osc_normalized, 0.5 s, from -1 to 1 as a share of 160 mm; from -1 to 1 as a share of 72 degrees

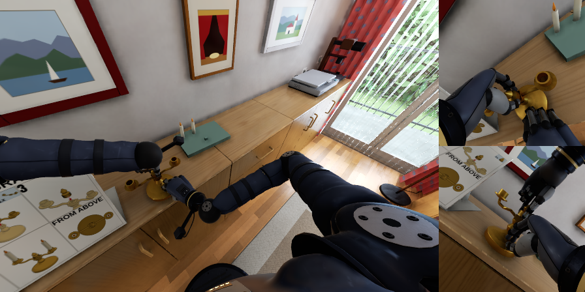R 485 61 40, 56 34 -76, 65 38 65, 1, tips 15 39 124, 23 56 125, 7 56 125, -10 40 66, -21 39 60. L 533 87 117, 1 0 -100, -93 -38 0, 18, tips 17 -29 124, 23 -61 124, 6 -63 125, -10 -41 59, -21 -40 53. Base. Camera 140 -5 591, 64 -29 -71, -39 -92 2

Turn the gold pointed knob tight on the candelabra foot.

[0.000, 0.000, 0.000, 0.000, 0.000, 0.000, 0.55, 0.000, 0.000, 0.000, 0.000, 0.000, 0.000, 0.000, 0.000, 0.000, 0.000, 0.000, 0.000, 0.000, 0.000, 0.000, 0.000, -0.002, 0.005, 0.004, 0.003, -0.703, 0.94, -0.011, 0.039, 0.014, 0.004, -0.019, 0.007, 0.002, -0.015, 0.008, 0.001, -0.004, -0.010, -0.003, -0.005, -0.007, 0.000, 0.000, 0.000]
